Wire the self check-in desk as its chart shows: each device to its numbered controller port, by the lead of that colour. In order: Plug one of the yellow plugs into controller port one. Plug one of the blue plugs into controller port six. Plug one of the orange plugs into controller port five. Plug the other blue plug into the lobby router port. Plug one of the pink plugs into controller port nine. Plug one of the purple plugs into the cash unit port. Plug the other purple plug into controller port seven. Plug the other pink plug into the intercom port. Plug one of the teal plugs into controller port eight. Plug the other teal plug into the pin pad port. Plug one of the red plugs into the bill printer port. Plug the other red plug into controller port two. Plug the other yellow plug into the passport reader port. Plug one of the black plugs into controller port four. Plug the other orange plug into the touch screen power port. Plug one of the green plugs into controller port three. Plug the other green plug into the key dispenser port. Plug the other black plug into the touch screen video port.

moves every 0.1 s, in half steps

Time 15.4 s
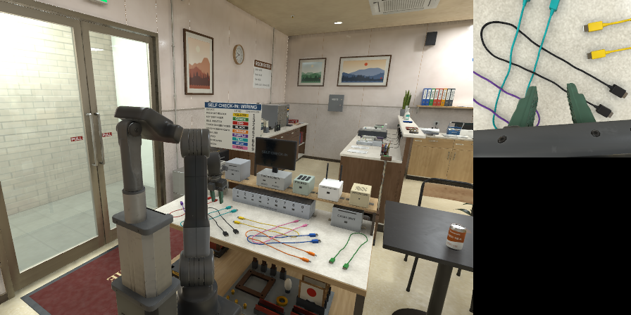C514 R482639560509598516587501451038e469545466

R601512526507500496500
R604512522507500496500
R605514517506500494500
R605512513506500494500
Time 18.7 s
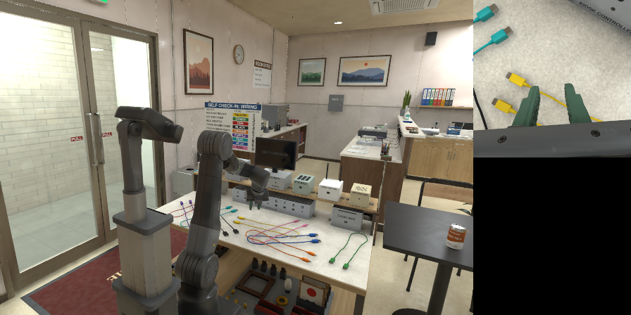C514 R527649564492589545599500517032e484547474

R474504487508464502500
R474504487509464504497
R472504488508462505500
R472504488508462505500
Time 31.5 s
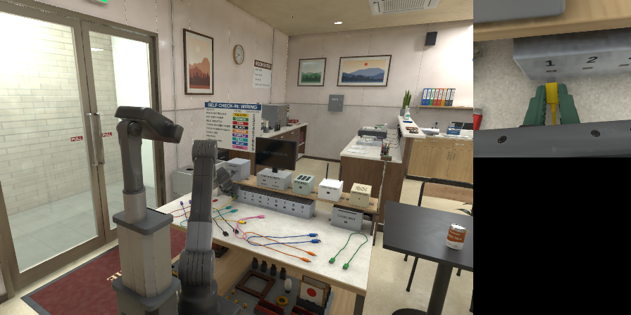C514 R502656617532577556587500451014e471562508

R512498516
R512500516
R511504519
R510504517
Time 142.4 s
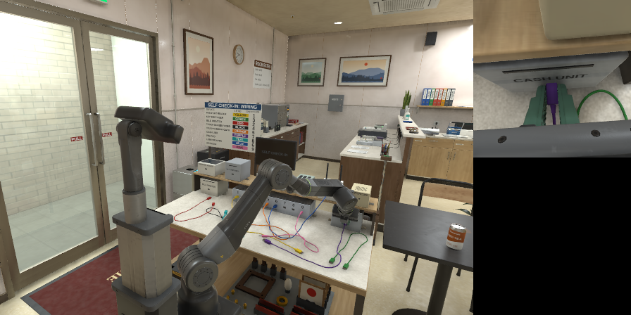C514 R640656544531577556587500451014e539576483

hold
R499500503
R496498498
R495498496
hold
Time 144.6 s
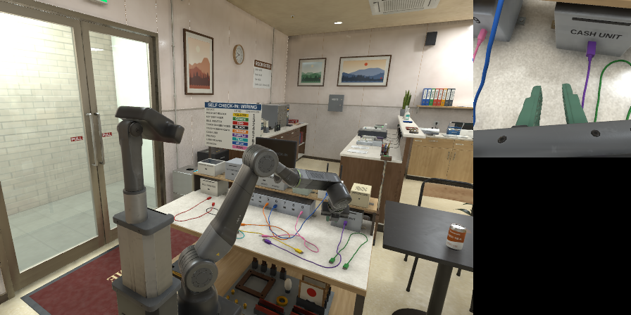C514 R613644527515576563597500477026e523559469

R410510481500462500500
R409510479500462500500
R409510479500462500500
R409510479501462502500
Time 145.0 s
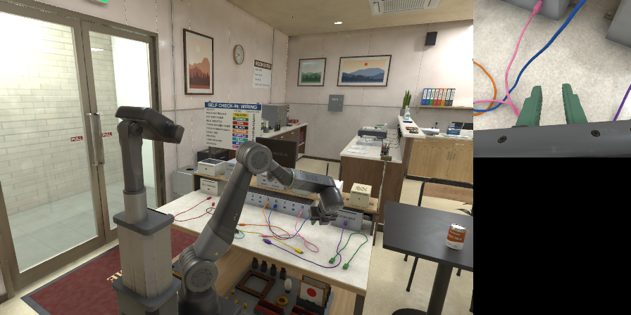C514 R594647523497576564600499505026e517555466

R411508478499462503500
R412510477498462501500
R411510478500462500500
R411510478500462500500
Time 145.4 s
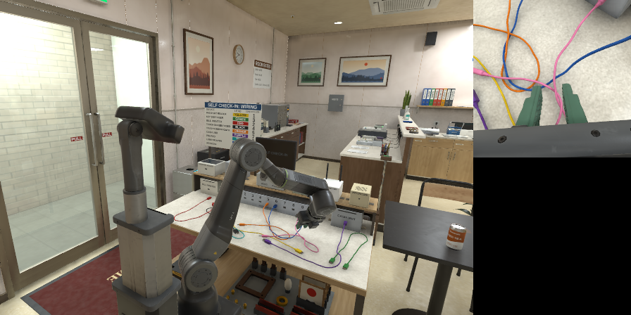C514 R575649518479576561595500532026e512552464

R412510477500462500500
R411510476498462501500
R411510476498462501500
R417508477500464500500
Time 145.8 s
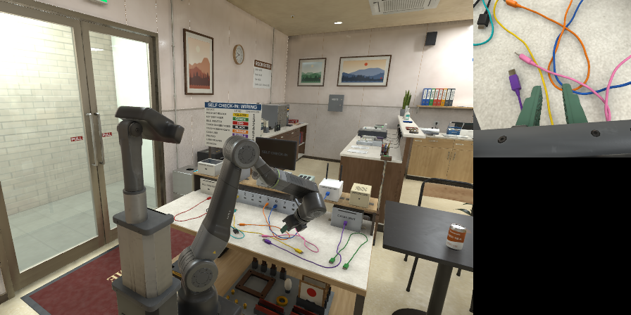C514 R557652513463577553582500557026e506550463

R427508478500468500500
R441506483500474500500
R461504488498482501500
R481502495
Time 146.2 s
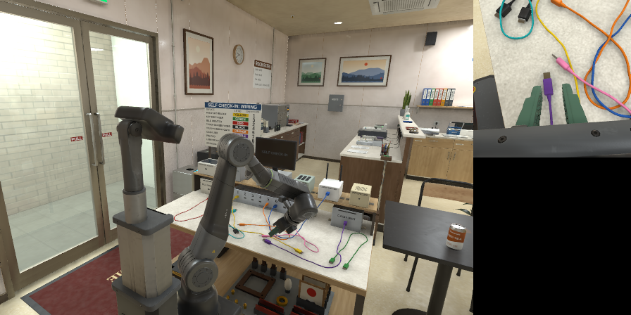C514 R544653509454577545569500572026e502549462

R493500500
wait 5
R497498499
hold
hold
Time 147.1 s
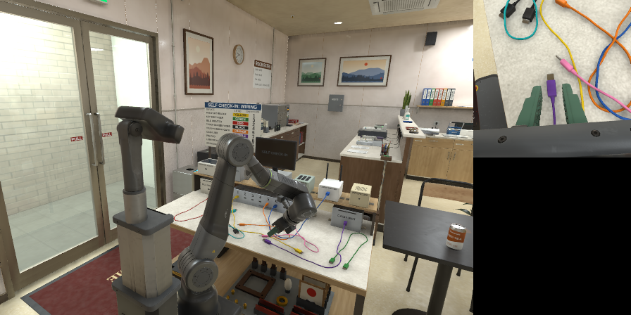C514 R543653509453577544569500572026e501548462

R497502499
R490516506500498500500
R483530510500496500500
R483536510500496500500
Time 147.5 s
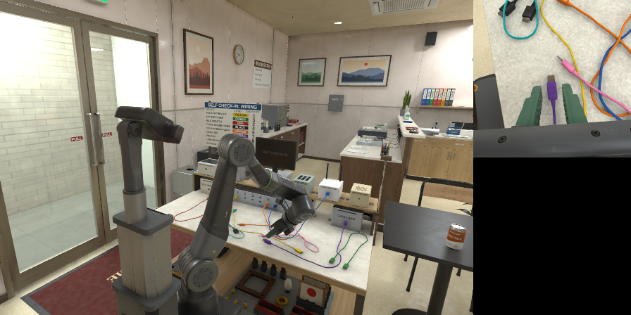C514 R542657510453577543568500573026e503549464

R486536508
R491534505
R497528502
R497516499
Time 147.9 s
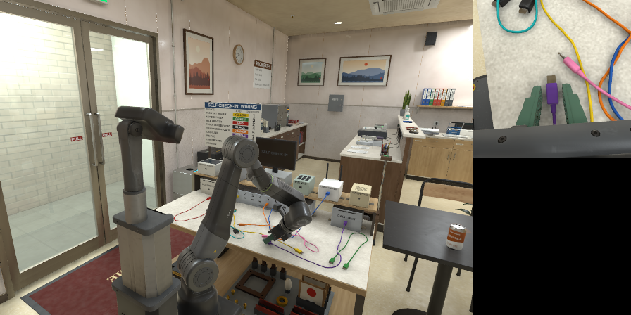C514 R540664512452577543567500574026e507551467

hold
hold
R499500498500498500474
hold
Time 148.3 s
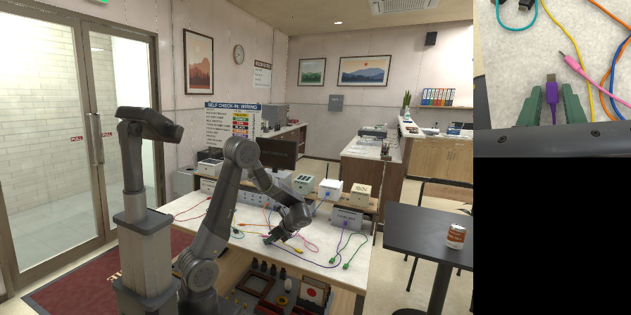C514 R540665512452577543567500575026e507551467

R500500500500500500500
hold
R497500499
hold
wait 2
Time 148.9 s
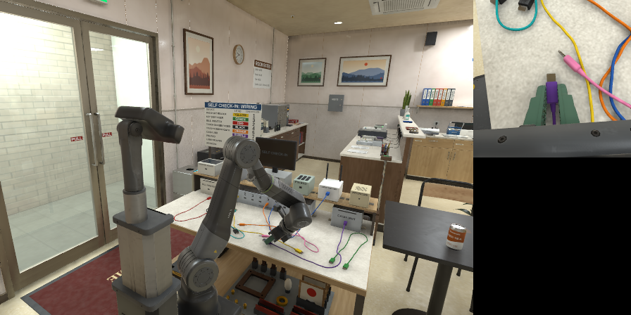C514 R540665512452577543567500574014e507551467

R510492489
R520482479
R518468483
R508458490
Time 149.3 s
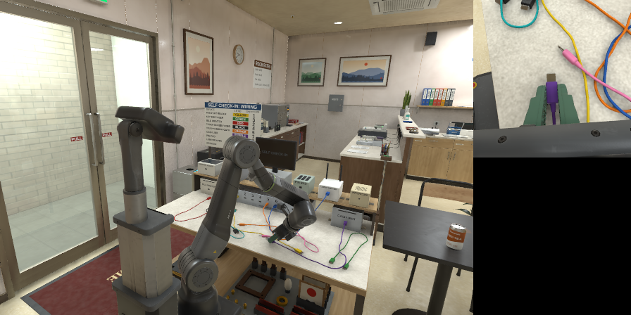C514 R543660509452577543567500574014e507551465

R502460496
R499470498
R498482501
hold
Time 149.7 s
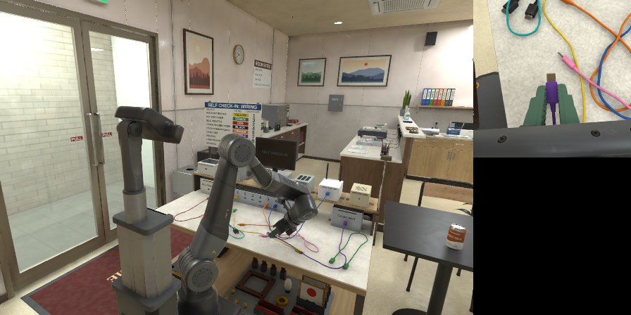C514 R544654508452577543567500574014e503549463

hold
hold
R497470506500508500500
R496442514500516500500
R494438522502526499500
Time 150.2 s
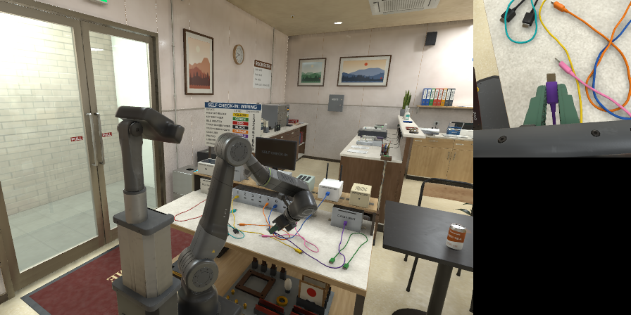C514 R544648510455577545571500570014e498547461

R494450529502532499500
R494458529500536500500
R495462531500536500500
R495462531500536500500
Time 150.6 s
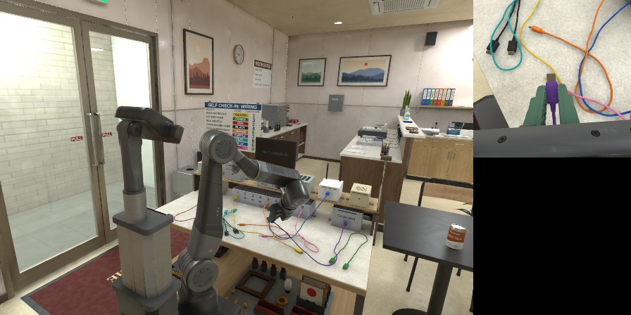C514 R543639516468577556587500550014e487544455

R495462531500536500500
R495462531500536500500
R497462530502536499500
R497464530502536499500
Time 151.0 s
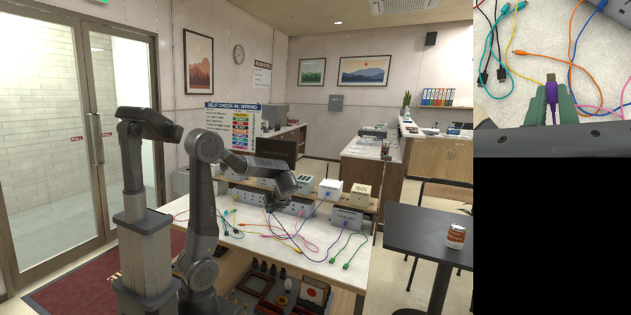C514 R542631523484577562597500525014e476543450

R500470532500536500500
R508484542500536500500
R515500554500536500500
R525520566500536500500
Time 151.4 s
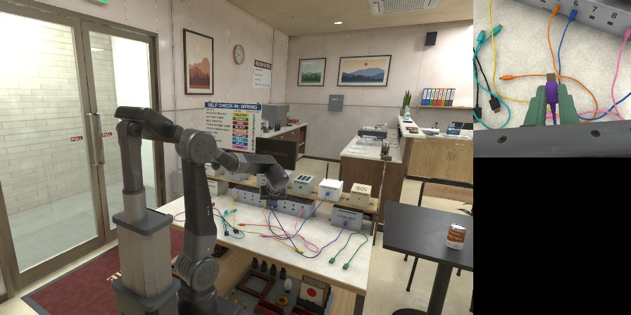C514 R543627532501577564600500498014e472543448

R535538575500536500500
R540548581500536500500
R540550583502536499500
R539552582501534497500
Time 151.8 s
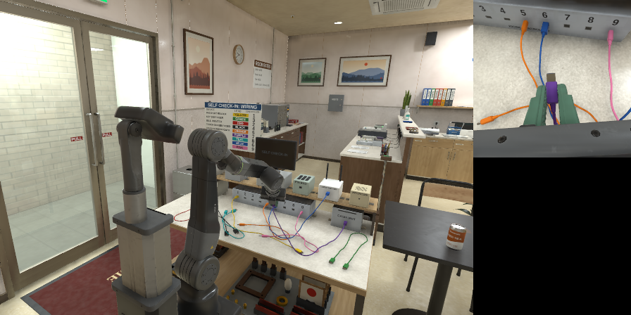C514 R552636549518577562596501471014e481544459

R539552579499532498500
R537550571500526500500
R533548564502520499500
R529546553502512499500
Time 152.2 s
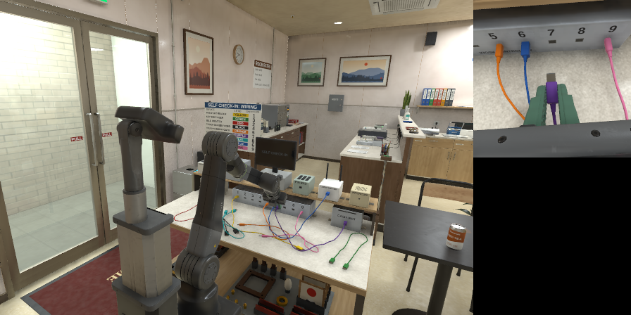C514 R559647565530577557588501453014e489549477

R525542543
R522538533499502498500
R516530528
R507516517
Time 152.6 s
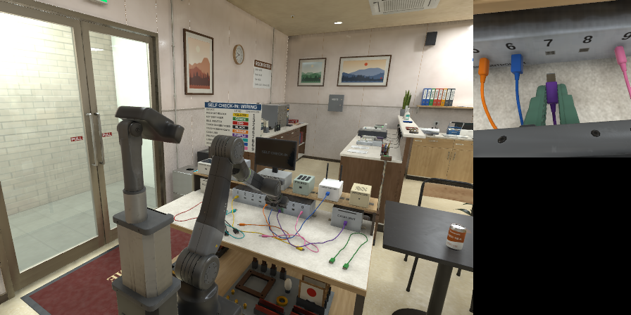C514 R564655574532577556587500451014e495554487

hold
hold
hold
R501500497
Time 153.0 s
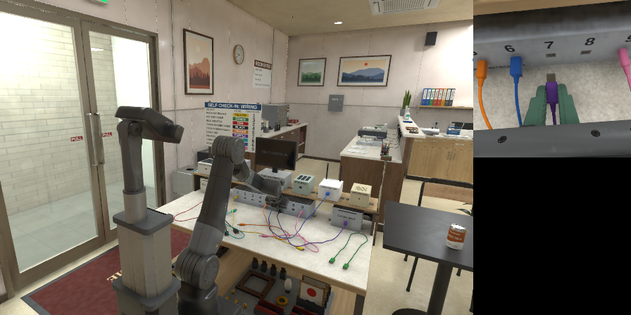C514 R564656574532577556587500451014e496554488

hold
R502500503
R507498512
R510500517
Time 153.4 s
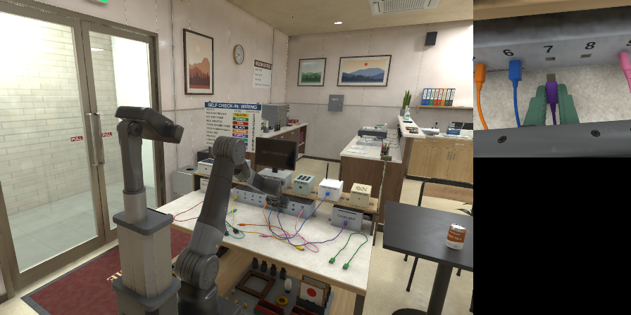C514 R566656576532577556587500451014e496555489

R513500518
R512498516
R509498516
R509498516
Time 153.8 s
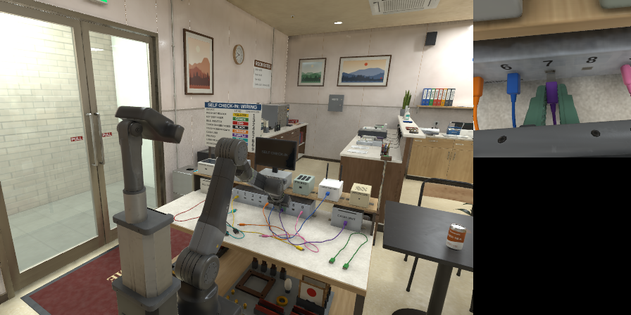C514 R568656580532577556587500451014e498557492

R508498514
R509498516
R513504522
R511506519502500499500
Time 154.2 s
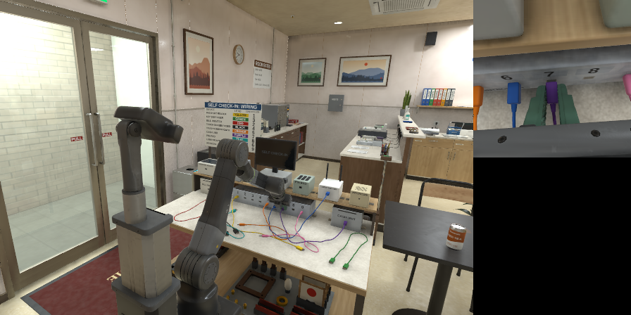C514 R570656583531577556587500451014e499558494

hold
hold
R501502502
R498500497
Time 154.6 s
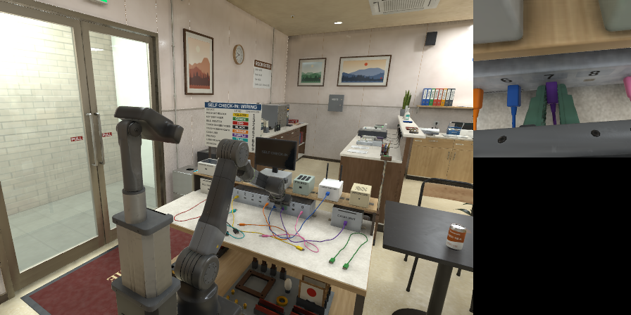C514 R570656583532576556587500451014e500558495

R497500495
hold
hold
R498500497498500501510
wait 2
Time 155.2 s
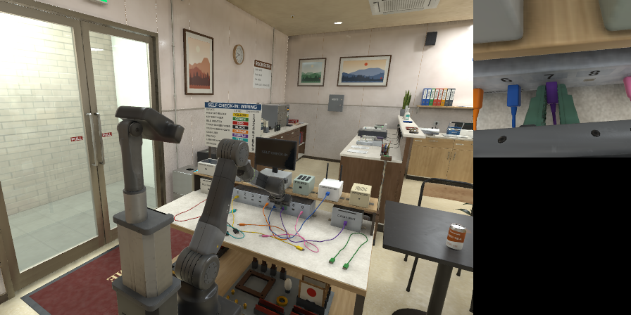C514 R570656583532576556587500451014e499558494

hold
hold
hold
R497494495
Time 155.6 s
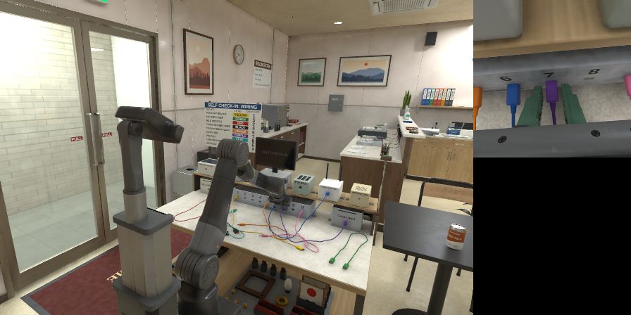C514 R570656583531577556587500451024e499558494

R488476479
R478454459
R469442444500494500500
R465444437500484500500
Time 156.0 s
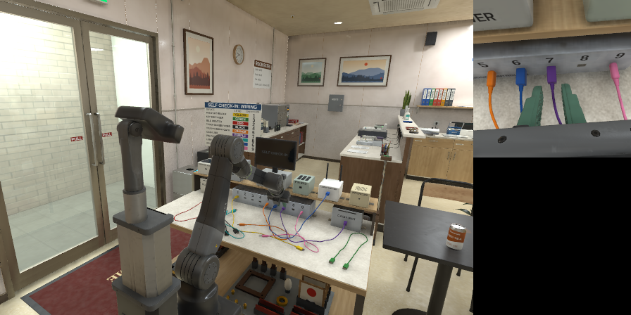C514 R565647573530577557589500454024e495553485

R468464445500474500500
R476486459500466500500
R481502467500462500500
R483504471500460500500
